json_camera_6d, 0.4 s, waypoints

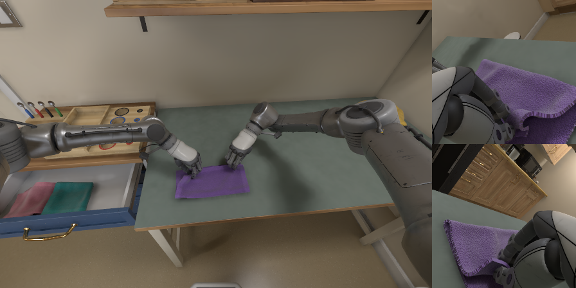R 78 85 732, -27 77 58, -62 33 -72, 0, tips 19 50 131, 23 62 136, 7 60 134, -11 55 131. L -101 112 712, 6 65 75, -95 -19 24, 0, tips 19 -50 132, 24 -65 137, 7 -62 136, -11 -54 131. Base. Head 0 46. Camera 1401, 0 -69 -72
{"right": {"position": [0.078, 0.085, 0.732], "rotation": [0.741, 0.548, -0.389, -0.617, 0.325, -0.717], "gripper": 0.000, "thumb": [0.019, 0.050, 0.131], "index": [0.023, 0.062, 0.136], "middle": [0.007, 0.060, 0.134], "ring": [-0.011, 0.055, 0.131]}, "left": {"position": [-0.101, 0.112, 0.712], "rotation": [-0.304, 0.731, -0.611, -0.951, -0.195, 0.240], "gripper": 0.000, "thumb": [0.019, -0.050, 0.132], "index": [0.024, -0.065, 0.137], "middle": [0.007, -0.062, 0.136], "ring": [-0.011, -0.054, 0.131]}, "base": [0.000, 0.000, 0.000], "head": [0.001, 0.801]}

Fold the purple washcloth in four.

{"right": {"position": [0.078, 0.086, 0.734], "rotation": [0.740, 0.545, -0.394, -0.622, 0.331, -0.710], "gripper": 0.000, "thumb": [0.022, 0.079, 0.114], "index": [0.021, 0.038, 0.125], "middle": [0.006, 0.050, 0.129], "ring": [-0.011, 0.055, 0.131]}, "left": {"position": [-0.102, 0.113, 0.714], "rotation": [-0.287, 0.724, -0.627, -0.957, -0.185, 0.224], "gripper": 0.000, "thumb": [0.022, -0.080, 0.115], "index": [0.021, -0.038, 0.125], "middle": [0.006, -0.049, 0.129], "ring": [-0.011, -0.054, 0.131]}, "base": [0.000, 0.000, 0.000], "head": [0.002, 0.800]}
